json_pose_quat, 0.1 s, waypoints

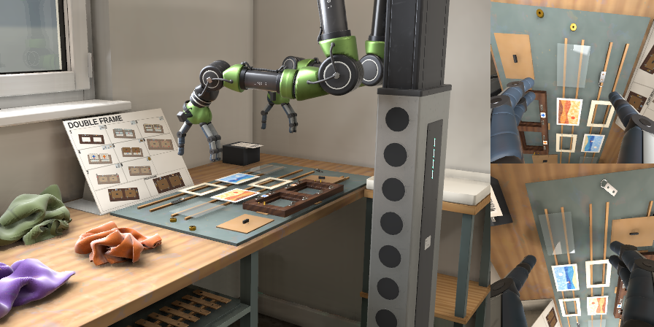R 497 -285 184, 0 0 -100, -100 1 0, 111, tips 0 -65 145, 12 64 147, -12 64 147. L 409 287 184, 0 0 -100, 100 -1 0, 112, tips 0 65 145, 12 -64 147, -12 -64 147. Base. Camera -673 1575 508, 57 -80 -21, -82 -58 0
{"right": {"position": [0.497, -0.285, 0.184], "rotation": [0.001, 0.705, -0.709, 0.001], "gripper": 0.111, "thumb": [0.000, -0.065, 0.145], "index": [0.012, 0.064, 0.147], "middle": [-0.012, 0.064, 0.147]}, "left": {"position": [0.409, 0.287, 0.184], "rotation": [0.000, 0.712, 0.703, 0.000], "gripper": 0.112, "thumb": [0.000, 0.065, 0.145], "index": [0.012, -0.064, 0.147], "middle": [-0.012, -0.064, 0.147]}, "base": [0.000, 0.000, 0.000]}

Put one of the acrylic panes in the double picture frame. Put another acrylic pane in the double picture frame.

{"right": {"position": [0.497, -0.284, 0.183], "rotation": [0.001, 0.708, -0.706, 0.000], "gripper": 0.112, "index": [0.012, 0.064, 0.146], "middle": [-0.012, 0.064, 0.146]}, "left": {"position": [0.408, 0.287, 0.184], "rotation": [0.001, 0.713, 0.701, 0.002], "gripper": 0.111, "index": [0.012, -0.064, 0.146], "middle": [-0.012, -0.064, 0.146]}}
